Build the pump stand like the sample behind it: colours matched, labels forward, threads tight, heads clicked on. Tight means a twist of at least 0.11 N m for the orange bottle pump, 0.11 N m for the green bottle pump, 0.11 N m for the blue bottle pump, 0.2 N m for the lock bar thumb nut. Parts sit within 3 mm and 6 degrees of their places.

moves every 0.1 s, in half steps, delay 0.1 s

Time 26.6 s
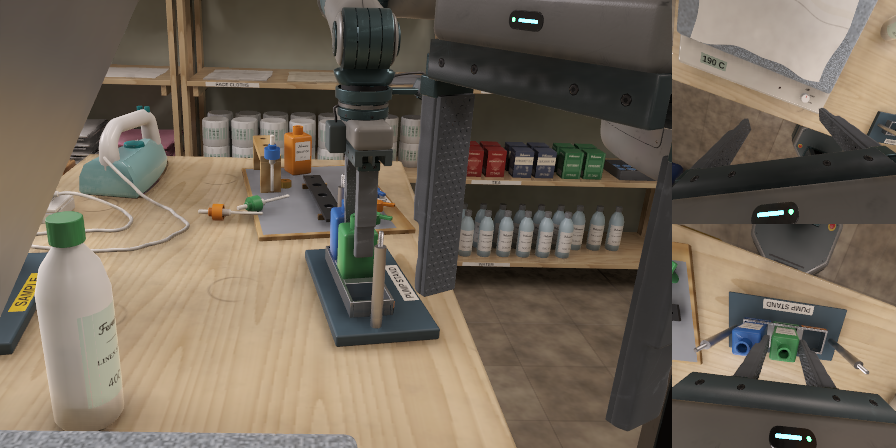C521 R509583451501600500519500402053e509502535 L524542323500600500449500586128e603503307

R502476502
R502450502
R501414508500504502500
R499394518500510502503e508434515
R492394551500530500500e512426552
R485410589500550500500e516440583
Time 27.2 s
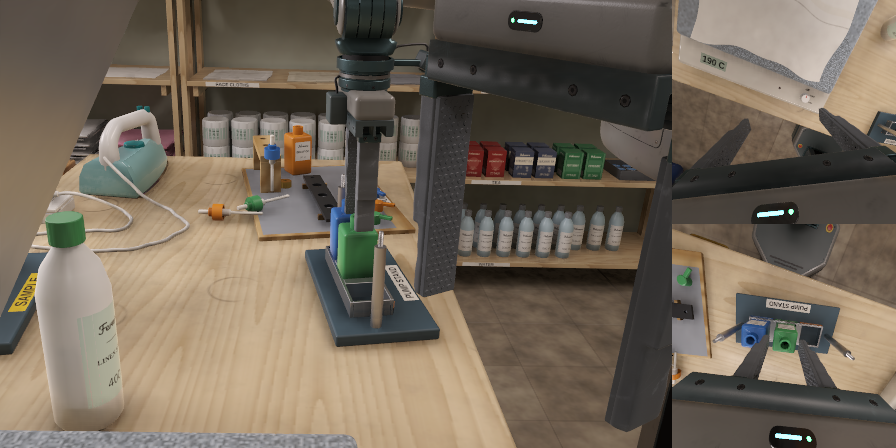C521 R508570452500600500516500401056e511491538 L524542323500600500449500586128e603503307

R477444624500570500500e521460618
R472476644500580500500e525482631
R471498651500586500500e530496634
R471506651500588498504e537500631
R474506650500588498500e544502626
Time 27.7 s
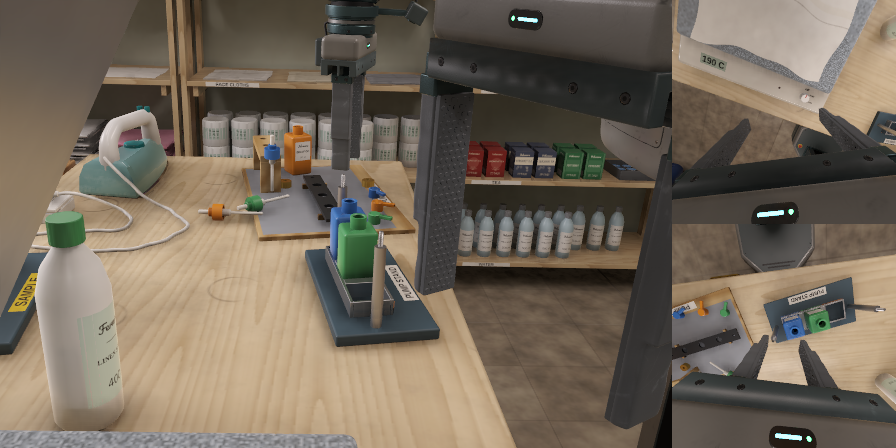C521 R503561479500600500463500407056e516486566 L524542324500600500449500586128e603503307

R472506649500588500500e550504623
R473506652500588500500e557506620
R471506651500588500503e562506614
R471506651500588500500
R471506651502588500500
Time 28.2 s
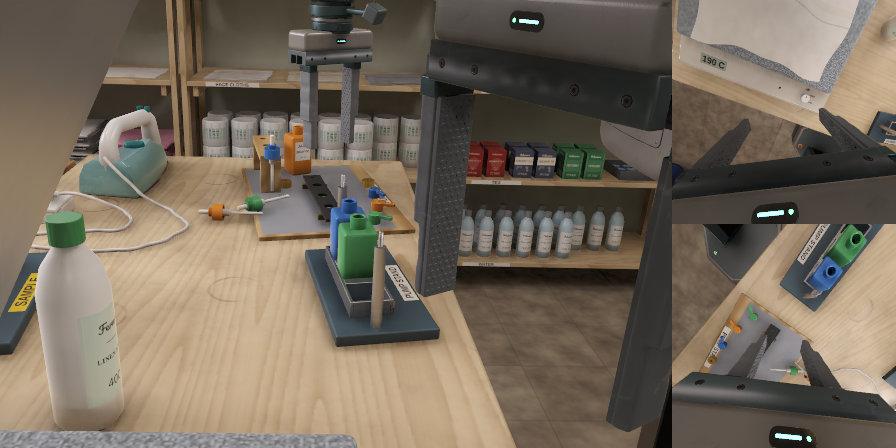C521 R497563507500600499418500443063e526487588 L524542323500600500449500586128e603503307

R473508652502588500500
R473506652502588500504
R471506651500588500500e568510575
R471506651500586500500
R471506651500586500500
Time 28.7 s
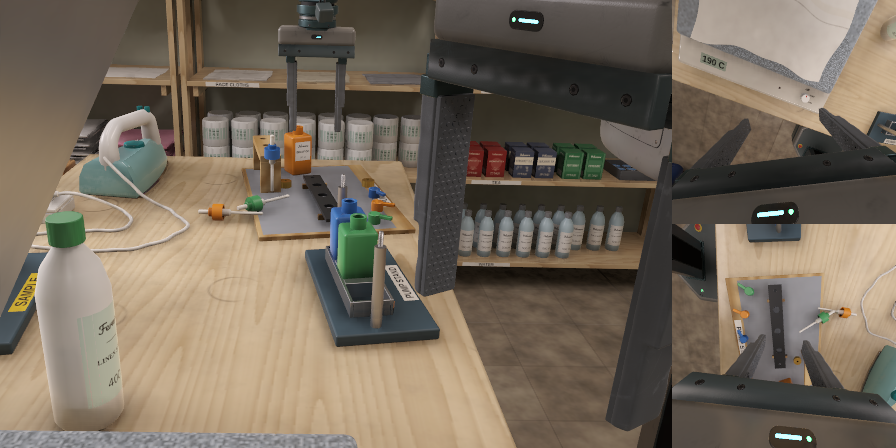C521 R490564542500600499401500512067e545490611 L524542323500600500449500586128e603503307

R471506651502586500503
R472506649502586500500
R472508644502584500500e543512535
R477510630502576500500e536510528
R479514610502564500500e524508518
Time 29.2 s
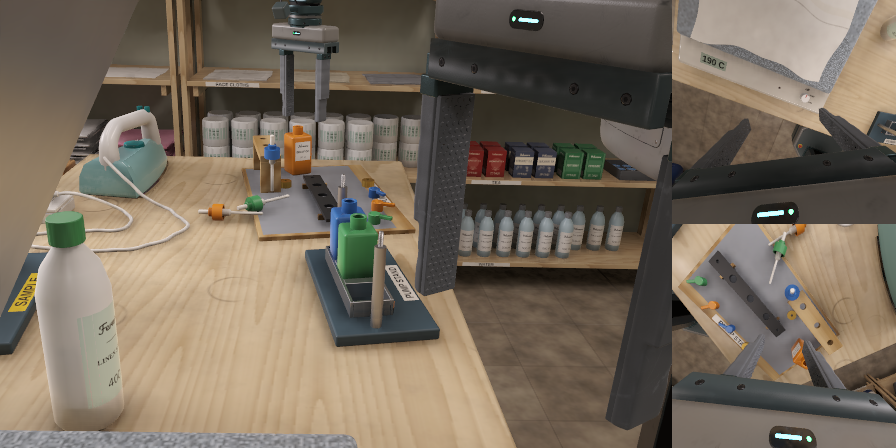C521 R484566574500600499427501569070e556493621 L524542324500600500449500586128e603503307

R486520581502546500500
R490524553502530500500
R496520530500516502500
hold
hold
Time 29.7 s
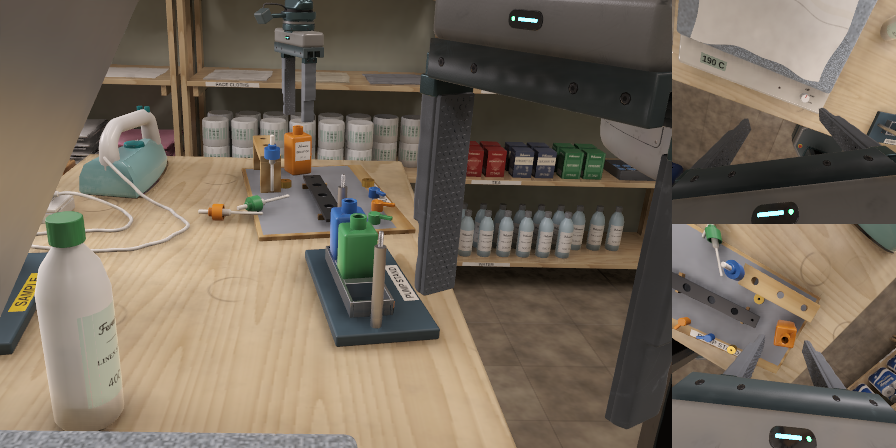C521 R481570588500600500449500586070e558495623 L524542324500600500449500586128e603503307

R504498501502500500500
hold
hold
R502518498
R502538498500502500500
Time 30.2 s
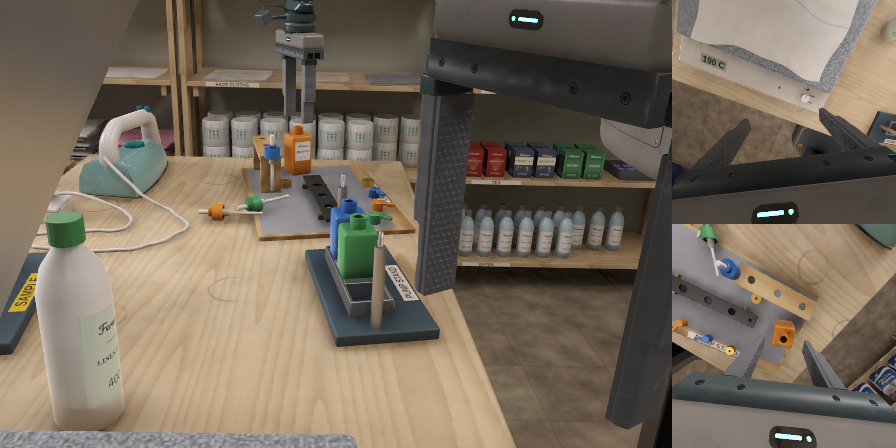C521 R481571588500600500450500587070e559495623 L524542324500600500449500586128e603503307

R504558499
R502564500500502500489
R502558500
R502546500
R502528500
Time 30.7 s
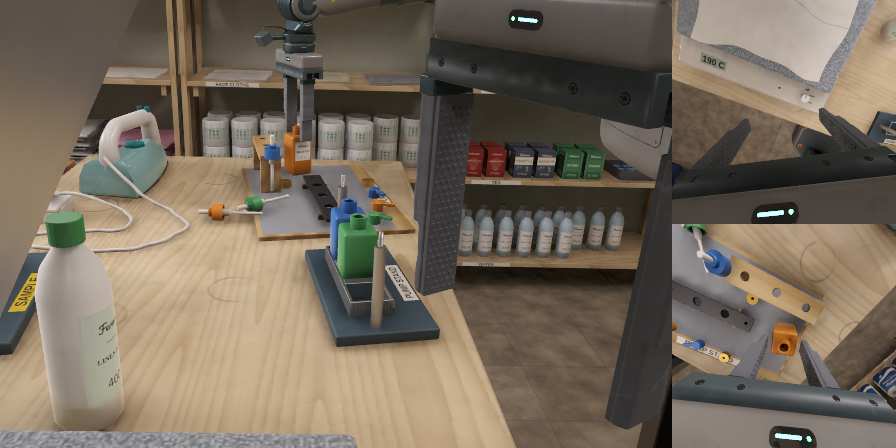C521 R481581588500600500451500587059e557499623 L524542324500600500449500586128e603503307

hold
hold
R502498502500500500491
hold
R502498502500500500492
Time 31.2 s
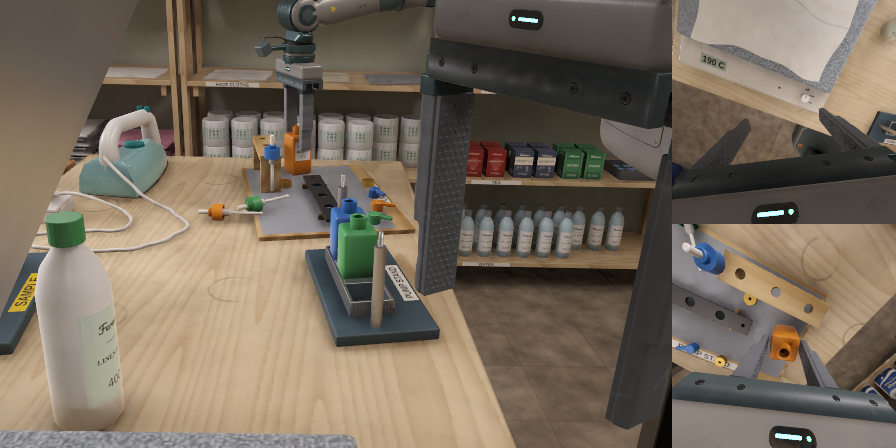C521 R481585588500600500451500587050e557501623 L524542324500600500449500586128e603503307

R502498500
hold
hold
R502498500500500502496
R502494500
R502474500
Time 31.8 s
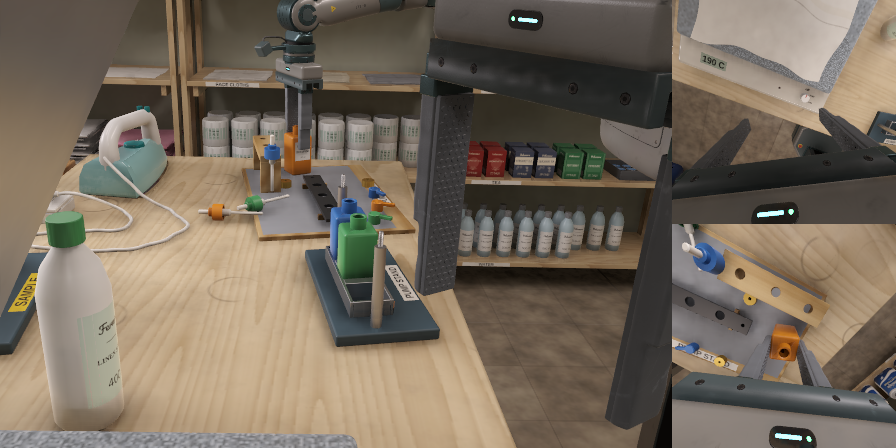C521 R481585588500600500451500587045e557501623 L524542324500600500449500586128e603503307

R502444500e500474498
R502408500
R502380500
R505360495500498498500
R506352485500496498500
